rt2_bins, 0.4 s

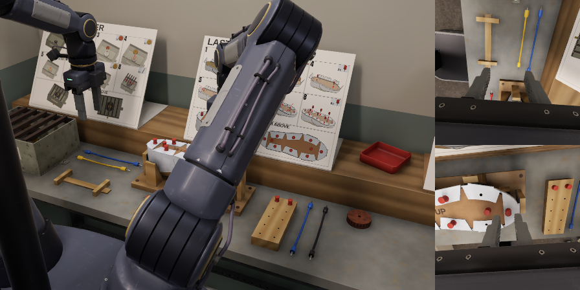R 523 -100 165, 0 0 -100, 1 -100 0, 22. L 485 289 201, 0 0 -100, 100 1 0, 54. Base. Camera -352 -447 689, 80 35 -49, 40 -91 1

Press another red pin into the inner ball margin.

0 138 60 107 128 128 128 205 128 128 128 128 128 128 129 128 128 128
